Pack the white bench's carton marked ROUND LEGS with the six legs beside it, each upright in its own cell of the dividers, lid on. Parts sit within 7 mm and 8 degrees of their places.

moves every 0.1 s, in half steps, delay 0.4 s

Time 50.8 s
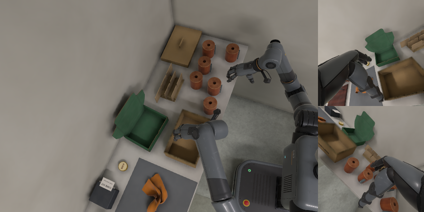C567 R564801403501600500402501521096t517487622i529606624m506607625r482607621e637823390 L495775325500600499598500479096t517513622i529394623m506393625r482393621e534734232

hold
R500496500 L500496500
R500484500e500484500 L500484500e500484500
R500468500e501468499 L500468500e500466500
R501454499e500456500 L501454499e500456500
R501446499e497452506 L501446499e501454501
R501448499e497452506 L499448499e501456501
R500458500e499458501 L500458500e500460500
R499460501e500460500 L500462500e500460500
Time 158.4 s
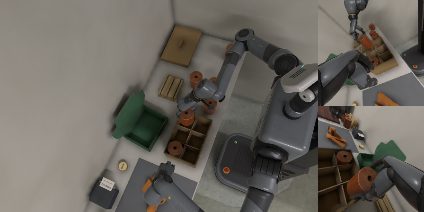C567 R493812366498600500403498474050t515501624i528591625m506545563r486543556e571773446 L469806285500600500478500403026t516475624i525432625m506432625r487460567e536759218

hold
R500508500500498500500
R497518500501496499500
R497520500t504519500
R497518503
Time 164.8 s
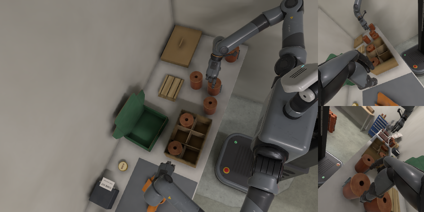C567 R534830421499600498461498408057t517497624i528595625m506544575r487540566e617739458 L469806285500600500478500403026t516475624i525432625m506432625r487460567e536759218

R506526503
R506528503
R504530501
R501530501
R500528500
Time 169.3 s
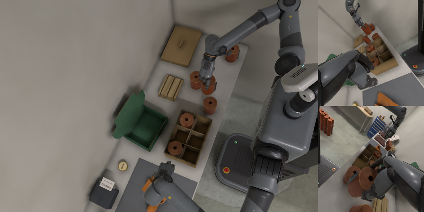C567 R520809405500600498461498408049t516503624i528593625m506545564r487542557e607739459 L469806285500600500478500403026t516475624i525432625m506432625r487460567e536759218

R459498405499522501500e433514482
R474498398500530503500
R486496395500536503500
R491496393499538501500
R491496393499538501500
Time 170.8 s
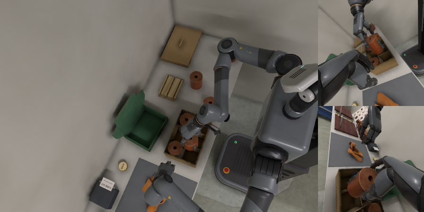C567 R496808325499600499407499464049t516503624i528593625m506545564r487542557e544766423 L469806285500600500478500403026t516475624i525432625m506432625r487460567e536759218

R501504501
hold
R501498499
hold
Rt504522499m500500499r500501499
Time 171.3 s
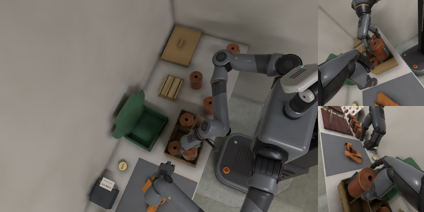C567 R495812318499600499404498473049t516503624i528593625m506545564r487542557e541769414 L469806285500600500478500403026t516475624i525432625m506432625r487460567e536759218

hold
hold
R501506501e500496500
R499514501e501500501
R500518500e501504499
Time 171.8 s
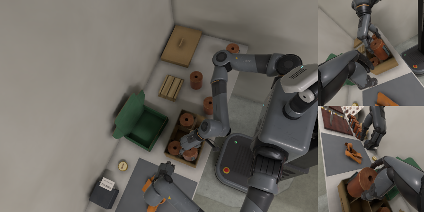C567 R495812318499600499404498473049t517503624i528593625m506545563r486543556e541769414 L469806285500600500478500403026t516475624i525432625m506432625r487460567e536759218

R503518497
R504518490
R507516484
R506514489
R503516494
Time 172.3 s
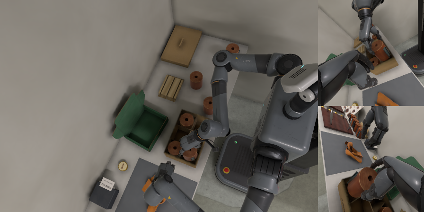C567 R495816317499600499404498473049t517503624i528593625m506545563r486543556e541770414 L469806285500600500478500403026t516475624i525432625m506432625r487460567e536759218

R501520499
R500524503
R499532507497500500500
R497538511493500499500
R494544511492500497500
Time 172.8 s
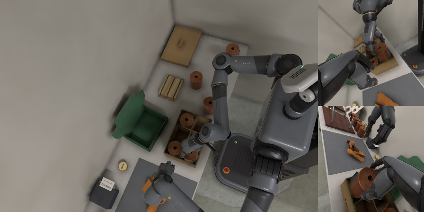C567 R496822315499600499404499473049t517503624i528593625m506545563r486543556e541772412 L469806285500600500478500403026t516475624i525432625m506432625r487460567e536759218

R493548513493500496500e513518510
R496548507496500496500e510514504
R499542501e506514497
R500532497500500500500
R499524499503500500500
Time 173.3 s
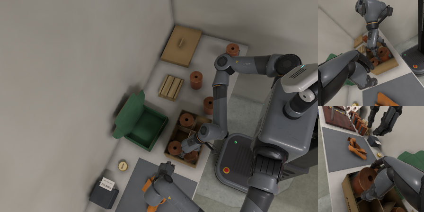C567 R495833317501600494404499473049t517503624i528593625m506545563r486543556e545778414 L469806285500600500478500403026t516475624i525432625m506432625r487460567e536759218

R501510499503500500500
hold
hold
R500498500
R500500500t502516500i499485500
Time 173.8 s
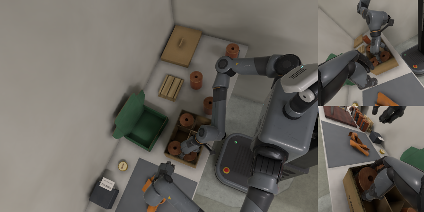C567 R494841317502600495404501473049t517503624i528593625m506545563r486543556e545781413 L469806285500600500478500403026t516475624i525432625m506432625r487460567e536759218

Rt500506500i499495500
Rt500499500i500501500
Rt500499500
Rt500498500i500501500
Rt500498500i500502500
hold
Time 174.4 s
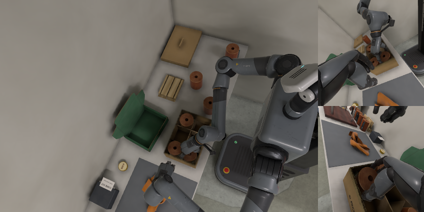C567 R495841317502600495404501473051t517502624i528594625m506545563r486543556e545781413 L469806285500600500478500403026t516475624i525432625m506432625r487460567e536759218

Rt500498500m500500501r500500501
Rt500497500m500499504r500499503
hold
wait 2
R500496500t501499500
R500488500
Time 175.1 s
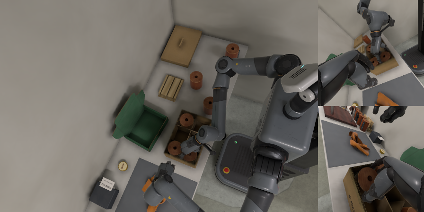C567 R495841317502600495404500473056t517498623i528597625m506544565r487542558e545781413 L469806285500600500478500403026t516475624i525432625m506432625r487460567e536759218

R501476501t501499500
R503458503500498500500
R504444507500496500500i500499500
R509448517501488501500m500500502r500499503
R513460530501478501500m500500505r500499505e506464545
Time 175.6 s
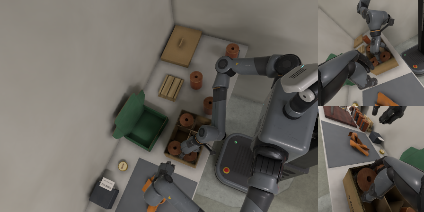C567 R495837318502600495404501473057t517497624i528597625m506544567r487542559e545780413 L469806285500600500478500403026t516475624i525432625m506432625r487460567e536759218

R518478541500470500500t499500500m500500506r500499505e516462558
R520494548500464500500m500500505r500499504
R521502552500462500500m500500503r500500503
R523502551499462501500r500500502
R523500551499462501500m500500501
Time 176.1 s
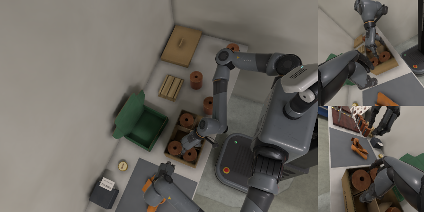C567 R497827323502600496409500458057t517496624i528596625m506544571r487541563e546772423 L469806285500600500478501403026t516475624i525432625m506432625r487460567e536759218

R523500551501462501500
R521500549501462501500
R521502549500462500500e520438531
R523502551500462500500e517430525
R523502551500462500500
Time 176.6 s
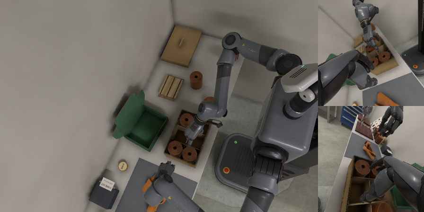C567 R504828339502600497432499426057t517496624i528596625m506544575r487540566e555762438 L469806285500600500478500403026t516475624i525432625m506432625r487460567e536759218

R521502549501462501500
R520500551501462501500
R520500551501462501500
R523500551501462501500
R523502551501462499500
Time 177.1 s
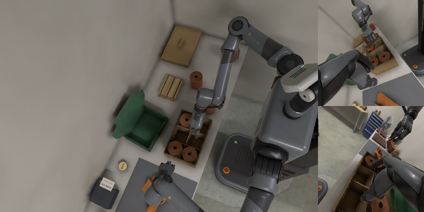C567 R510828351502600497459498409057t517496624i528596625m506544575r487540566e561745445 L469806285500600500478500403026t516475624i525432625m506432625r487460567e536759218

R524502552501462499500
R524502552500460500500
R523502551501460501500
R523502551503460500500
R523502551503462500500
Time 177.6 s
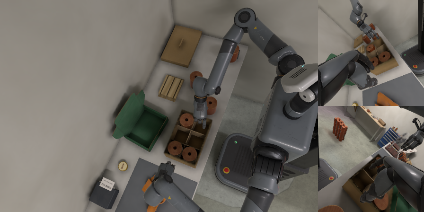C567 R516828365502600497493497400057t517496624i528596625m506544575r487540566e567740449 L469806285500600500478500403026t516475624i525432625m506432625r487460567e536759218

R523504551501462499500e511502506
R523504551501462499500e506498503
R521502549501462501500
R520502545501466501500
R516500532501476499500
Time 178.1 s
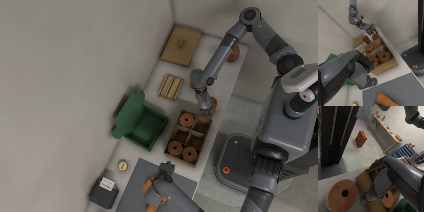C567 R522829379501600498529497404057t517496624i528596625m506544575r487540566e573743452 L469806285500600500478500403026t516475624i525432625m506432625r487460567e536759218

R509500520501484499500
R504502510
R501502504
hold
R500500500500498500500
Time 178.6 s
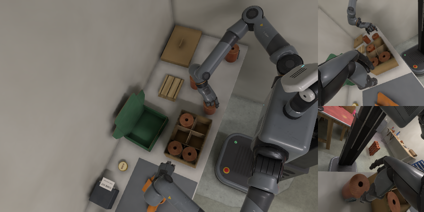C567 R527829389501600498553497415057t517496624i528596625m506544575r487540566e575744453 L469806285500600500478500403026t516475624i525432625m506432625r487460567e536759218

hold
hold
R500504500t500497500i500503500
R500512500t501492499i501508499
R499520501
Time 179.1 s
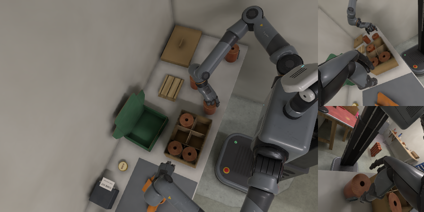C567 R527829389502600498555498416057t517496624i528596625m506544575r487540566e575744453 L469806285500600500478500403026t516475624i525432625m506432625r487460567e536759218

R499526501t500495499
R499530501
R499530501501502501500
R501530501e494508497
R501528501500500500500
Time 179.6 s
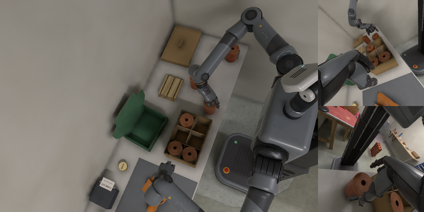C567 R527833389502600498554497416068t517489622i529603624m506544575r487540566e574746453 L469806285500600500478500403026t516475624i525432625m506432625r487460567e536759218

R500524500
R500518500
R500508500
hold
hold
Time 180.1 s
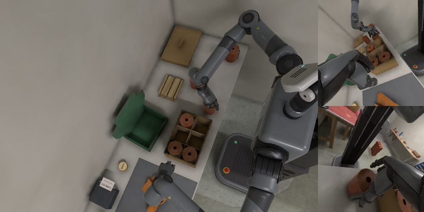C567 R527841389502600498554498416069t517488622i529603624m506544575r487540566e572750452 L469806285500600500478500403026t516475624i525432625m506432625r487460567e536759218

hold
Rt500503501i500499501
Rt500507502i499492501
Rt500507501
hold
Rt500504500i500496500
Rt500504500i500496500
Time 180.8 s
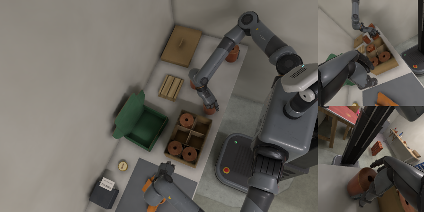C567 R527842389501600498554498416062t517492624i528598625m506544575r487540566e572750452 L469806285500600500478500403026t516475624i525432625m506432625r487460567e536759218

Rt500505500i500496500
Rt500505500i500501500
Rt500502500
Rt500507501i499492501m500500499r500500499
Rt500515501i499483500m500500497r500500497
Rt500521501i498478500
Rt501520500m500500497r500500497
Rt502521500m500500497r500500497
